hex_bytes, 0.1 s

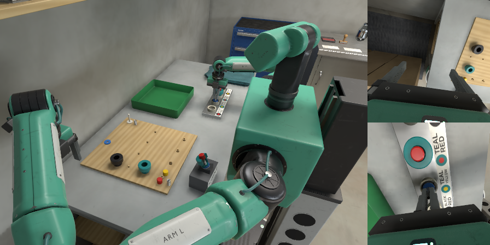R 208 699 1197, 1 100 -1, 91 -1 -40, 7. L -325 488 421, -1 100 0, 35 0 94, 110. Camera 767, 1 60 80, 100 -2 0

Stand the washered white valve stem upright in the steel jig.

8017FD821800800800FFF800800800800800800000
